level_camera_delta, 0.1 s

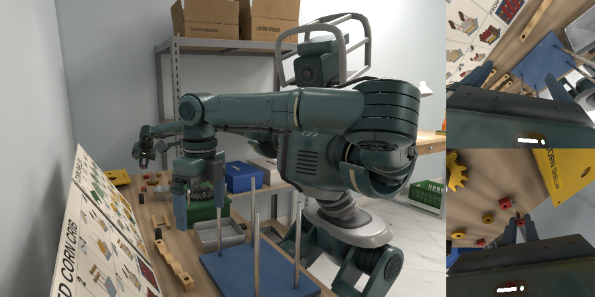R -403 386 1371, -27 84 47, -96 -28 -4, 18. L -48 253 541, 0 100 1, 57 0 82, 110. Base. Camera 455, 0 22 98, 100 2 0

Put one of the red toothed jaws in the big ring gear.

R515481455500500500483 L500500500 B500500500
